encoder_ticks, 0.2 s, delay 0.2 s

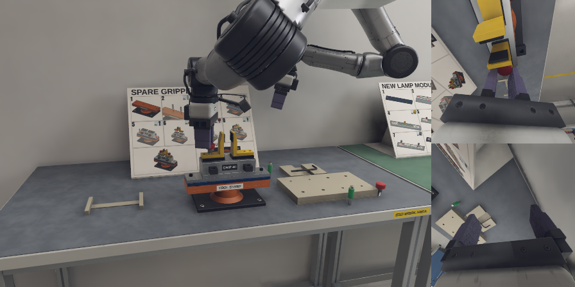R joints -40 0 0 140 -1 -87 0, 189 -233 209, 23 0 -97, 0 -100 0, 94. L joints 32 38 -73 108 41 -83 66, 362 157 164, 0 0 -100, -1 100 0, 23. Torso joints 652. Base. Camera 179 923 392, 19 -94 -28, -98 -20 0
1593,2043,2046,3639,2042,1060,2046,94,2408,2481,1221,3282,2517,1100,2804,23,652,0,0,2048

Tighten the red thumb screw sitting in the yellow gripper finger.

1593,2043,2046,3639,2041,1060,2046,94,2450,2482,1165,3280,2536,1122,2578,0,652,0,0,2048
